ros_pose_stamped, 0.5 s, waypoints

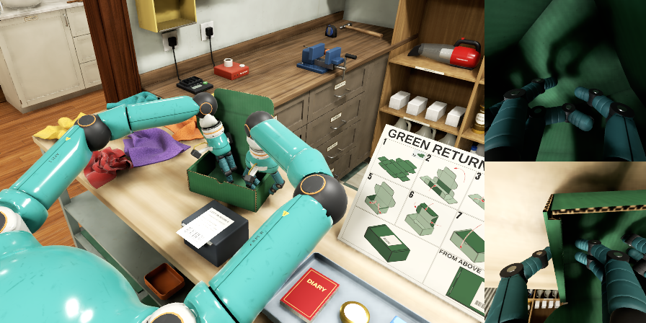R 642 -84 895, 25 8 -97, -7 100 6, 30, tips 0 -24 145, 12 23 147, -12 22 147. L 655 36 878, 5 -29 -96, 58 79 -21, 4, tips 0 22 140, 12 -20 147, -12 22 97. Base. Camera -128 -489 1555, 71 44 -55, 51 -86 -2
right_pose: {position: {x: 0.6416, y: -0.0843, z: 0.8945}, orientation: {x: -0.032, y: 0.991, z: 0.036, w: 0.126}}
right_gripper: {position: 0.0297}
right_thumb: {thumb_x: 0.0000, thumb_y: -0.0241, thumb_z: 0.1454}
right_index: {index_x: 0.0115, index_y: 0.0229, index_z: 0.1468}
right_middle: {middle_x: -0.0115, middle_y: 0.0224, middle_z: 0.1467}
left_pose: {position: {x: 0.6554, y: 0.0364, z: 0.8784}, orientation: {x: 0.299, y: 0.943, z: -0.131, w: 0.068}}
left_gripper: {position: 0.0043}
left_thumb: {thumb_x: 0.0000, thumb_y: 0.0225, thumb_z: 0.1395}
left_index: {index_x: 0.0115, index_y: -0.0196, index_z: 0.1467}
left_middle: {middle_x: -0.0115, middle_y: 0.0217, middle_z: 0.0975}
base: {forward: 0.0000, left: 0.0000, turn_left: 0.000}

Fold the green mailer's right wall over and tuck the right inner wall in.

right_pose: {position: {x: 0.6438, y: -0.0915, z: 0.9509}, orientation: {x: -0.030, y: 0.996, z: 0.004, w: 0.078}}
right_gripper: {position: 0.0302}
right_thumb: {thumb_x: 0.0000, thumb_y: -0.0245, thumb_z: 0.1452}
right_index: {index_x: 0.0115, index_y: 0.0231, index_z: 0.1469}
right_middle: {middle_x: -0.0115, middle_y: 0.0223, middle_z: 0.1464}
left_pose: {position: {x: 0.6571, y: 0.0364, z: 0.8686}, orientation: {x: 0.297, y: 0.944, z: -0.124, w: 0.067}}
left_gripper: {position: 0.0071}
left_thumb: {thumb_x: 0.0000, thumb_y: 0.0204, thumb_z: 0.1349}
left_index: {index_x: 0.0115, index_y: -0.0277, index_z: 0.1477}
left_middle: {middle_x: -0.0115, middle_y: 0.0228, middle_z: 0.0973}
base: {forward: -0.0004, left: -0.0003, turn_left: 0.000}
